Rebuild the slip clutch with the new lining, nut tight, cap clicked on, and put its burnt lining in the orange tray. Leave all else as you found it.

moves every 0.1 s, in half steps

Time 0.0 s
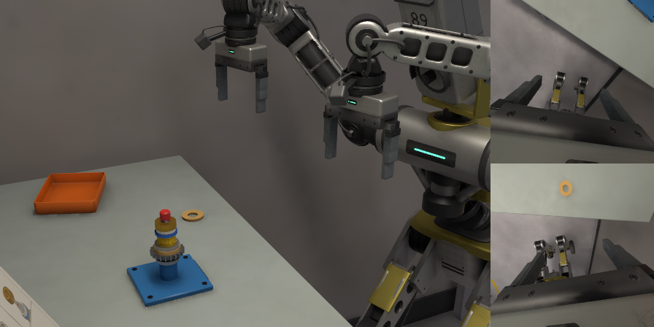C522 R498596570500600500435500576110e527564632 L547601496500600500435500576110e617561489

hold
R511500501
R525500505
R551500511
R578500517
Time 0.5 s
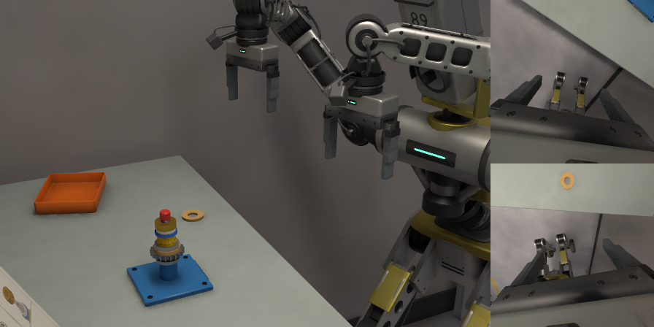C522 R506596572500600500435500576110e529564635 L547601496500600500435500576110e617561489

R596498521
R603498522
R597500519
R587500517
R564500513
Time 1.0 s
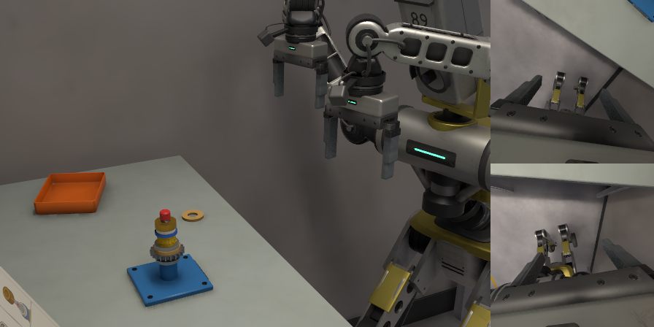C522 R531596577499600500435500576110e536563645 L547601496500600500435500576110e617561489

R541500509
R520500505
R508500502
hold
hold
hold
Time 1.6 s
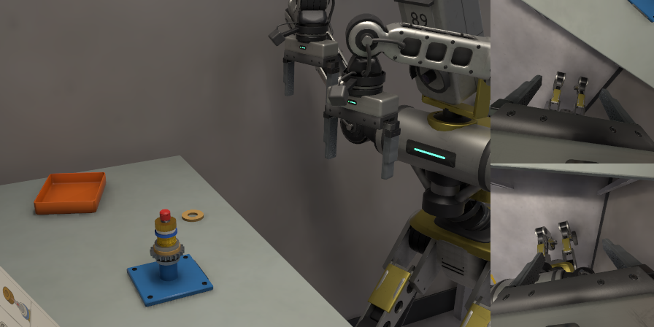C522 R535596578500600500435500576110e538563647 L547601496500600500435500576110e617561489

B505500499
B517500495
B533500490
B546499487
B553499485
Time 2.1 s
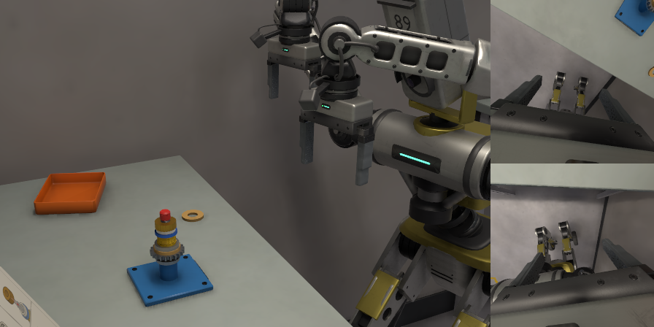C522 R523596571500600500437500578110e531563641 L533601488500600500437500578110e605561481

B552499486
B544500488
B530500491
B513500495
B503500494
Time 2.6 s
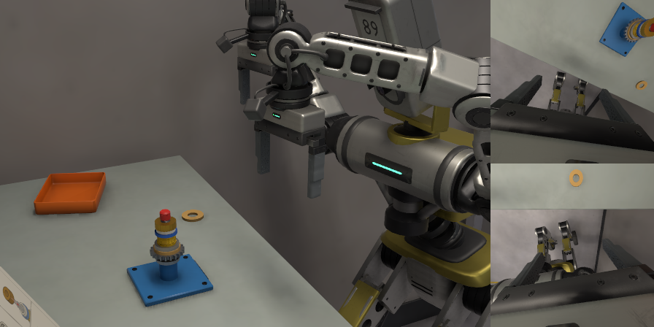C522 R510596563500600500440500580110e518563631 L516601480500600500440500580110e586561469

B502500485
B507500473
B512499461
L497500501 B516499450
B518499441
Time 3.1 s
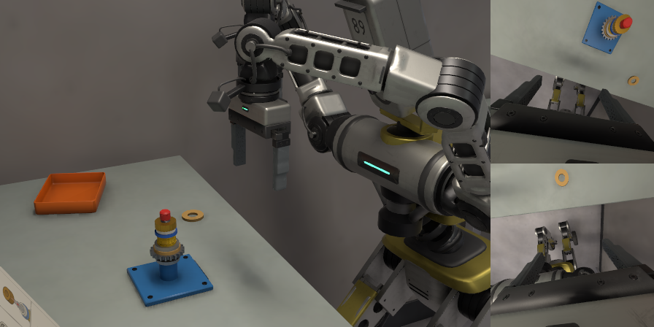C522 R507596572500600500451500587110e523563637 L502600489500600500451500587110e573561468

B520499434
R502500501 B522499428
L499500502 B523499424
B523498422
B523498422
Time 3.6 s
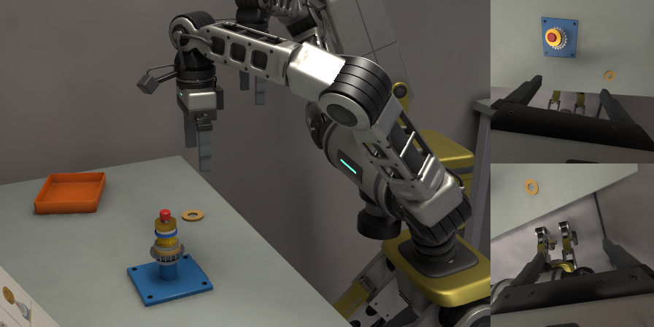C522 R504596589500600500477500597110e537563647 L477601511500600500477500597110e539561472

B523498424
B522499428
B520499434
B517499441
B514499450
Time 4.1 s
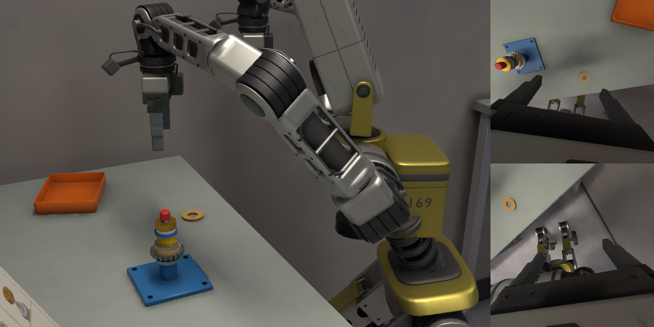C522 R505596605500600500502500600110e552563653 L459601536500600500501500600110e509561483

R500500500 L501500498 B512500460
B509500472
B505500484
R498500499 L501500498
hold
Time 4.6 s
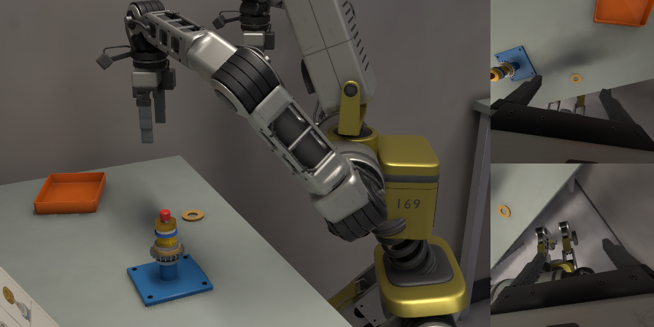C522 R506596609500600500509500600110e558563654 L456601543500600500509500600110e500561488

hold
hold
L503502486500516500460
L504504468500530500460
L509508440500536500460
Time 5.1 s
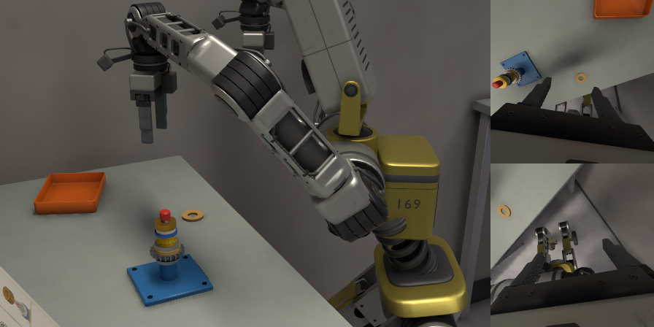C522 R506596609500600500509500600110e558563654 L457601539500600500523500597069e500562484

L514512418500538500473e514510418
L518514404500538500500e520514408
L518514400500538500500e522522409
L518514400498538499500e523530412
L518514400498536499500e525534415
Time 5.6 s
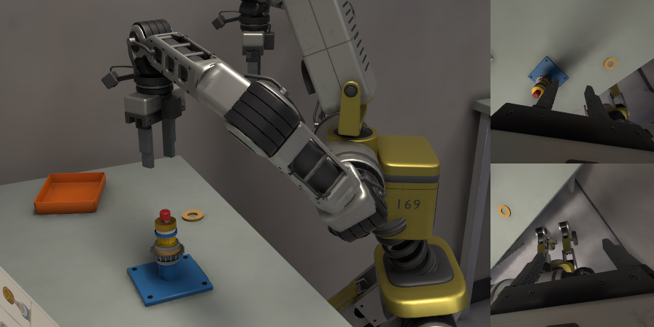C522 R506596609500600500509500600110e558563654 L461605513500600500555500583050e505567461

L517514402500536500500e528538419
L517514402498538499500e530542427
L515512414498538499500e528540440
L512510431498534499500e522534453
L509506452498520499500
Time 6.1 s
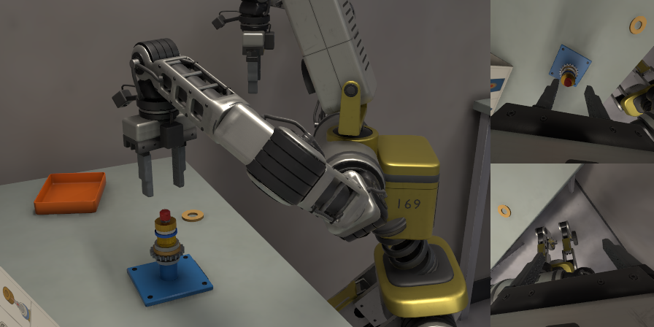C522 R506596609500600500509500600110e558563654 L466608490500600500579500561050e512578443

L505504471
L502502488500502500500
hold
hold
L500500500
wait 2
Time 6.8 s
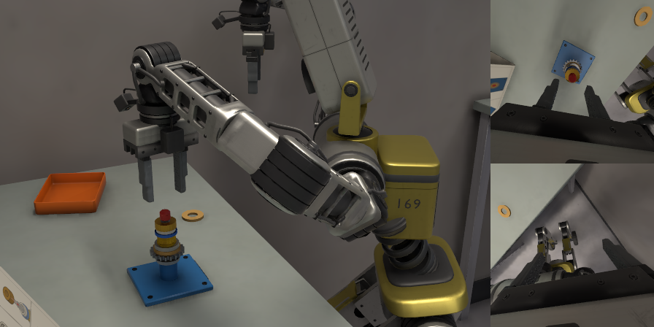C522 R506596609500600500509500600110e558563654 L466609488500600500580500560050e514580440

L499514502500500500486
L498528503
L498540503
L499542502
L500532500
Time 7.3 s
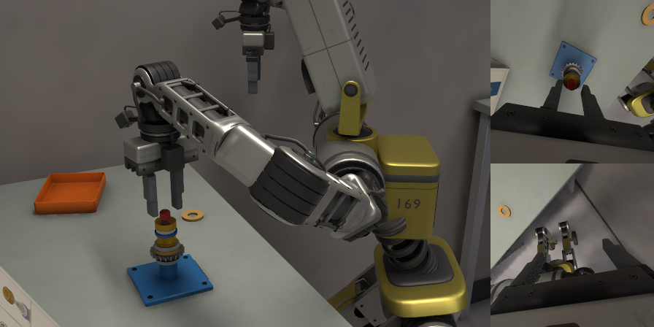C522 R506596609500600500509500600110e558563654 L466617488500600500580500560036e513583438

L500520500
L500510500
hold
hold
L500500500500500500464
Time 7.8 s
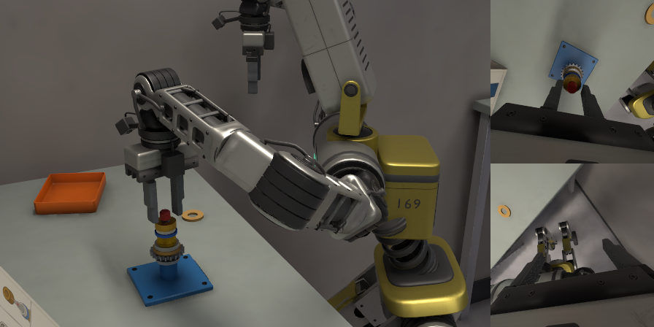C522 R506596609500600500509500600110e558563654 L466619488500600500580500560036e513584438

hold
hold
hold
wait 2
L500486500500516500500
L499472502500530500500e500486509
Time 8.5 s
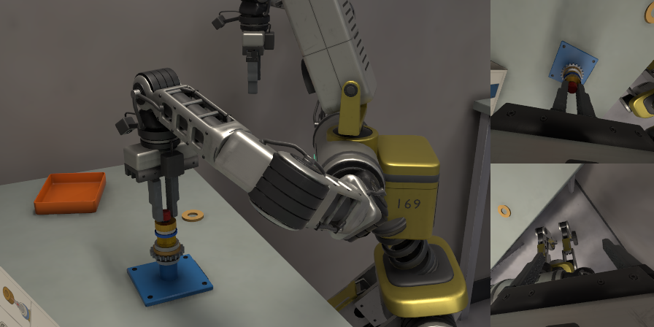C522 R506596609500600500509500600110e558563654 L466618488500600500582500557017e513584438

L488468509500538500500
L471480518500538500500
L447504532500538500500
L431522544499538502500
L424538549499538502500e444498553
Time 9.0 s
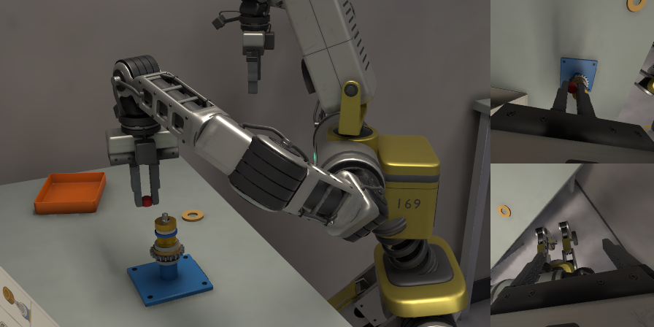C522 R506596609500600500509500600110e558563654 L456616494500600500597500524017e505581446

L424546549500538500500e446504554
L429560544500538500500e448516546
L437572538501538503500e451526537
L454586529501536503500e463534520
L468592519502536501500e472538509
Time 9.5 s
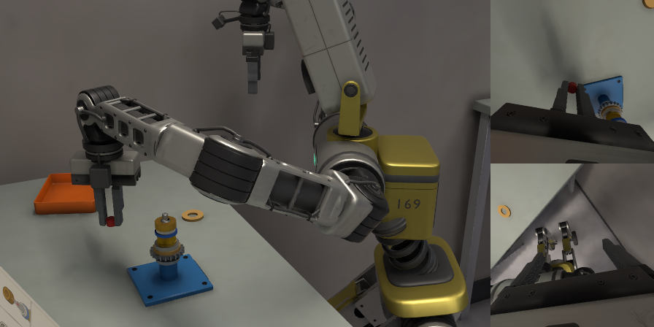C522 R506596609500600500509500600110e558563654 L438633505500600500599500489017e491586457

L482586511502538501500e479536500
L493572505500536500500e487530495
L499550502499522502500
L500530500
L500512500
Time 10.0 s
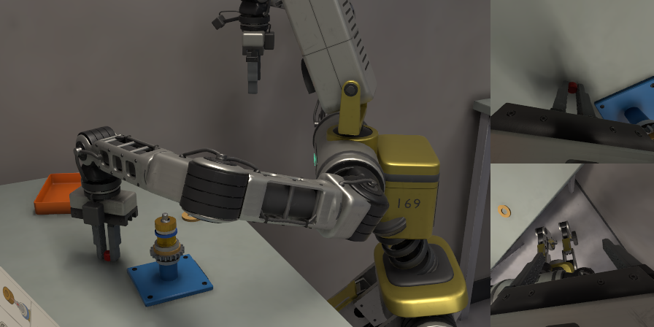C522 R506596609500600500509500600110e558563654 L436650507500600500594500466017e488592457

hold
L500502500
hold
L500502500500500500514
hold
hold
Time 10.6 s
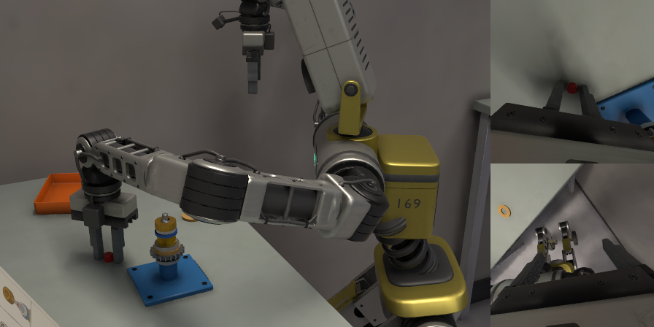C522 R506596609500600500509500600110e558563654 L436650507500600500594500466031e488593457

hold
L500496500500502500525
L500482500500516500500
L500462500500530500500
L504432498500534500500
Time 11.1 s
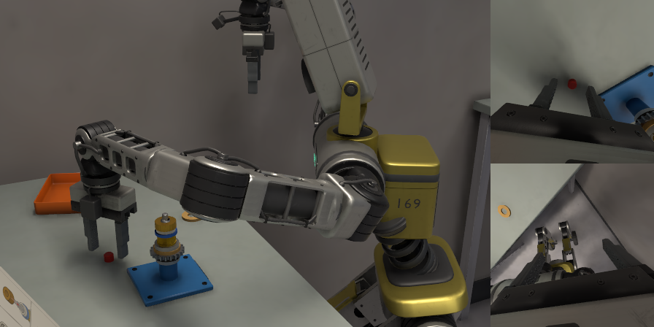C522 R506596609500600500509500600110e558563654 L436645507500600500588500453056e488592457

L507408495500536500500e513468505
L518396489500536500500e520462502
L529398482500536500500e525466493
L548410468500536500500e534474476
L565426459501536498500e544484459
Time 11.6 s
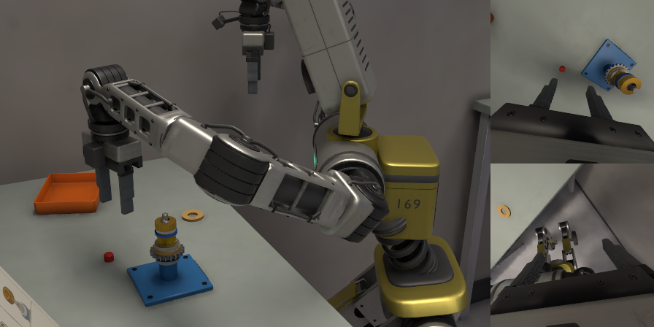C522 R506596609500600500509500600110e558563654 L445619501499600500568501426056e494584455

L580450449498536499500e551498444
L586470446498536499500e555510437
L580488449500536500500e551520439
L568504458501536498500e547518451
L543530474499534497500e534516464
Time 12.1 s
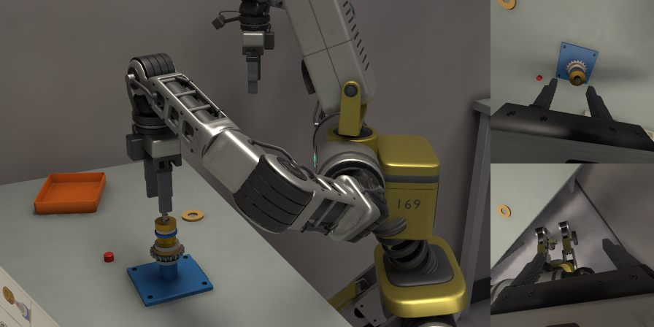C522 R506596609500600500509500600110e558563654 L465614489499600500539501408056e508586440

L518548489499532497500e517518478
L504546498500520500500
L501534498500508500500
L502516501
hold
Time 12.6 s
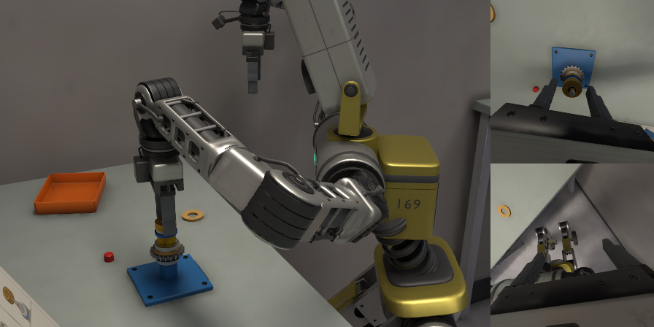C522 R506596609500600500509500600110e558563654 L466623488500600500527500404056e511590436

hold
L500500500500500500460
L500500500500500500460
L500500500500500500465
hold
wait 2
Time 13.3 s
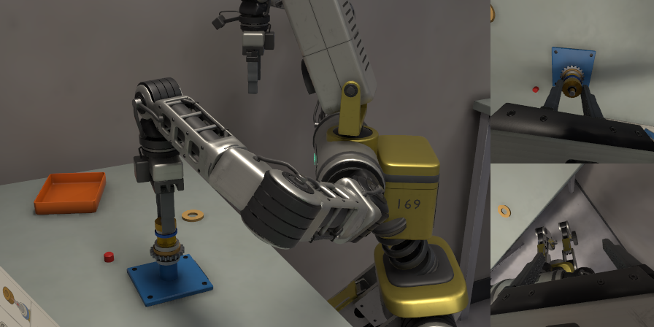C522 R506596609500600500509500600110e558563654 L466623488500600500527500404035e511590436

L499500502500454500500
L499500502500408500500
L498500499500388500500e508486502
L498500499500388500500
L500500500500388500500
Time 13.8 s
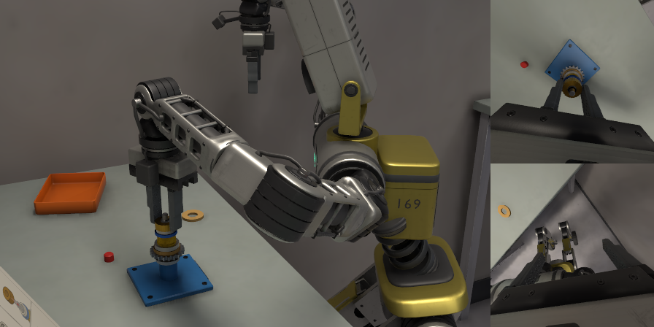C522 R506596609500600500509500600110e558563654 L466623488500600500584500446035e512588436

L500500500500388500500e510484503
L500500500500388500500
L500500500500390500500
L501500498500390500500e510486503
L501500498500390500500
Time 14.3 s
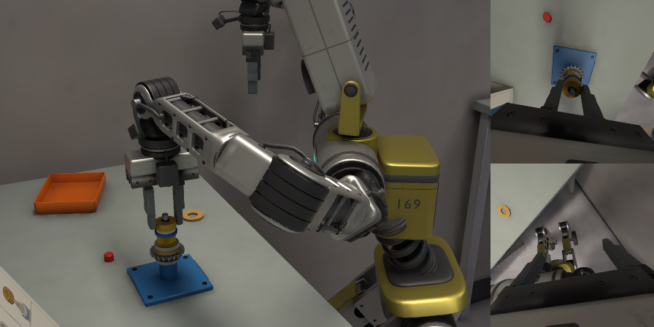C522 R506596609500600500509500600110e558563654 L466623488500600500590500544035e514584437

L501500498500390500500
L503500499500390500500e510484503
L503500499500390500500e505492503
L503500499500390500500
L502500501500390500500
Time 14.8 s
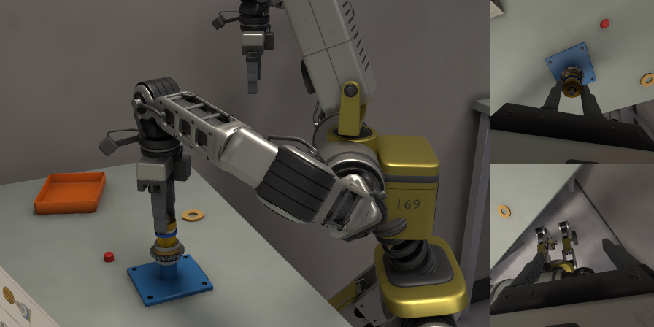C522 R506596609500600500509500600110e558563654 L466623488500600500509500600035e516582438

L502500501500388500500e498500499
L502500501501388498500
L502500501501390498500e498504499
L502500501500390500500
L502500501500390500500e498502499
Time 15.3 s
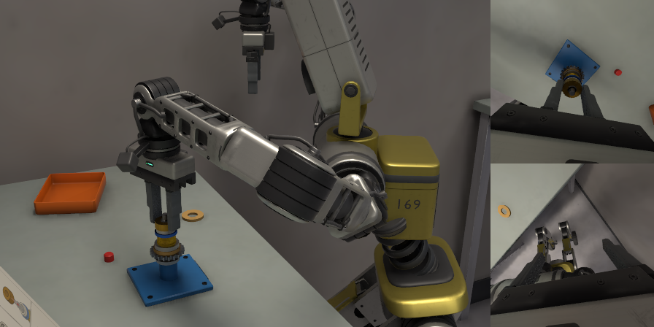C522 R506596609500600500509500600110e558563654 L466623488500600500420500559035e516582438

L501500503500390500500
L501500503500390500500
L501500503500390500500
L501500503502404501511
L501500503502482501500
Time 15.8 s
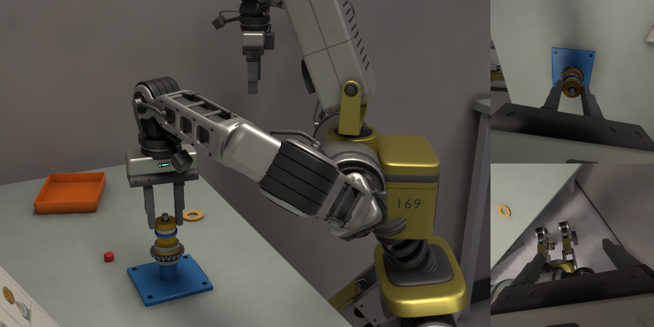C522 R506596609500600500509500600110e558563654 L466623488500600500406500466040e517580438

L501500503500564500500
L500502500500604500500e490514497
L498502499500612500500
L500500500500614500500
L500500500500614500500e492512498
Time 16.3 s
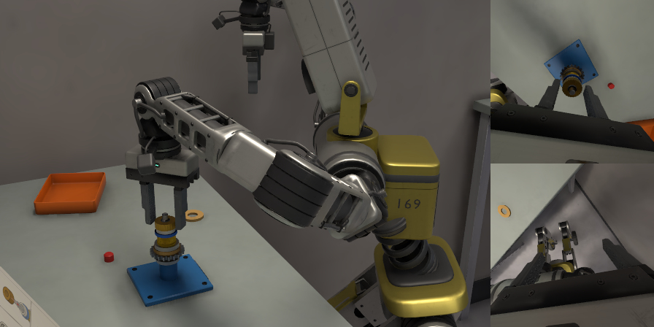C522 R506596609500600500509500600110e558563654 L466623488500600500412500547046e514584437

L500500500500614500500
L500500500500612500500
L501500498500612500500
L500500500500614500500e494508499
L500500500498614499500
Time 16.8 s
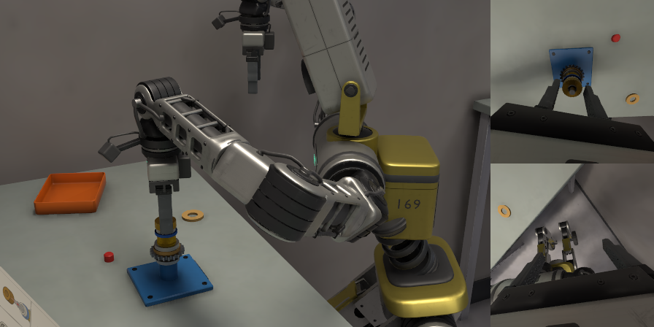C522 R506596609500600500509500600110e558563654 L466623488500600500496500600046e512588436

L500500500500612500500
L500500500500612500500
L500500500500612500500e494510499
L500500500500614500500
L500500500500614500500e496508500
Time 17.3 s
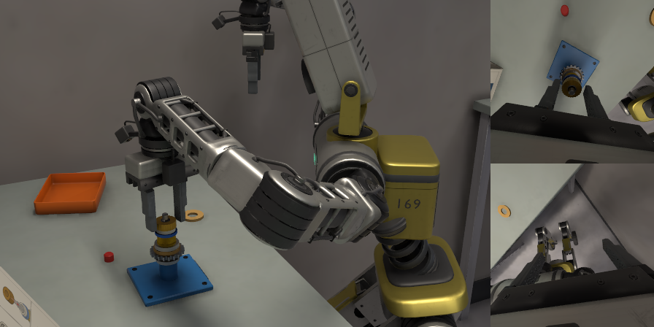C522 R506596609500600500509500600110e558563654 L466623488500600500585500553046e510591436

L500500500500612500500
L500500500500612500500
L498500499500614500500e494508499
L500500500499614502500
L500500500499612502500
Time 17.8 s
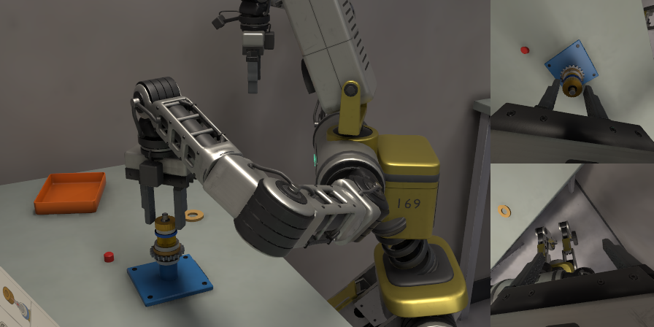C522 R506596609500600500509500600110e558563654 L466623488500600500588500453046e508593436

L500502500500612500500e496510500
L500500500500612500500
L500498500500614500500
L500500500500614500500e495506501
L500502500500612500500
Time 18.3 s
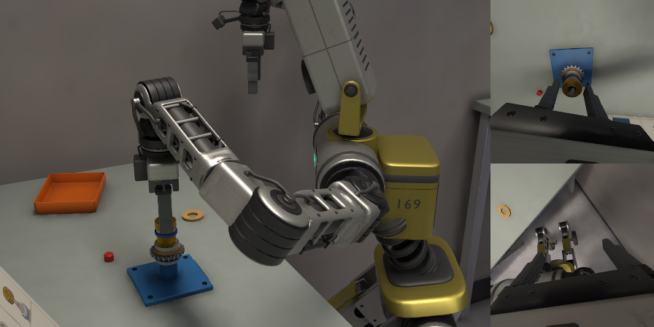C522 R506596609500600500509500600110e558563654 L466623488500600500504500400046e507596436

L500500500500612500500
L500500500500606500500
L500500500500568500500
hold
hold
